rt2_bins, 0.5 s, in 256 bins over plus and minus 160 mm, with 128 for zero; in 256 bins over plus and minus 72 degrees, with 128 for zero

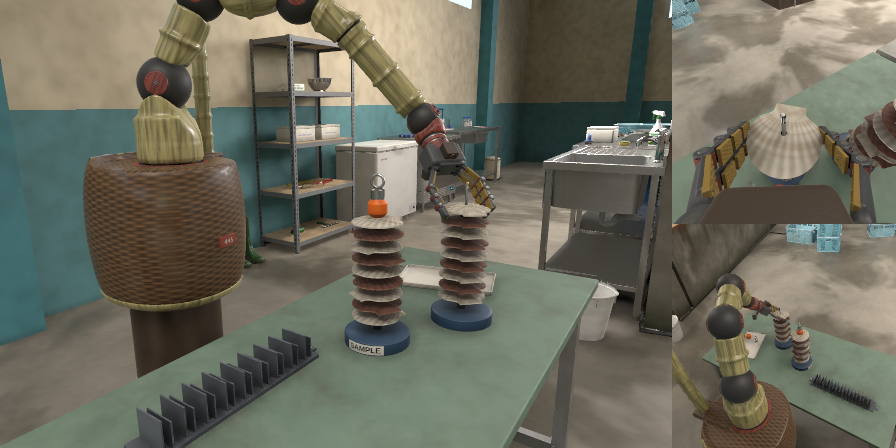R 739 188 259, 53 -46 -71, -65 -76 1, 103. Base. Camera 986 -879 490, -46 85 -24, 88 47 -2

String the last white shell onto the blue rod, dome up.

0 127 128 127 128 128 128 28 128 128 128
